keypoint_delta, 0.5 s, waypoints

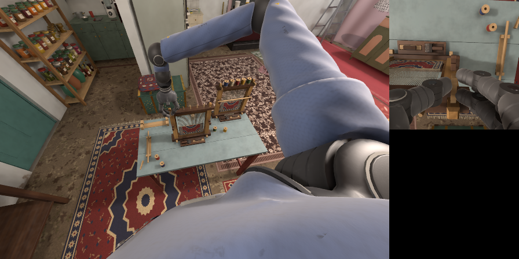R -160 614 580, -2 100 -1, -99 -2 -17, 4, tips 0 -14 177, 15 12 178, -15 13 178. Base. Head -23 53. Camera 995, 0 81 59, 100 0 0

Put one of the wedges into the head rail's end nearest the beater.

R500499501509501500493501498t500496500i500503500m500504500 B500500500 E500500
